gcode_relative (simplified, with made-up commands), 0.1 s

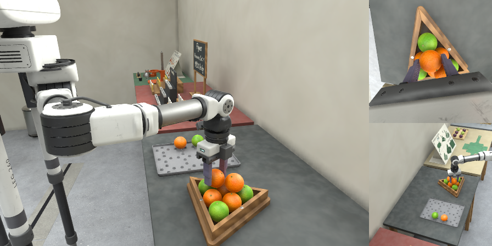R 690 -175 899, 0 0 -100, 83 55 0, 52. Base. Camera 516 -804 1325, 13 92 -37, 99 -14 -2

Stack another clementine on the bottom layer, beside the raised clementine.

G91 G1 X0.1 Y0.2 Z-0.8 A0.0 B0.0 C0.0 S69.4
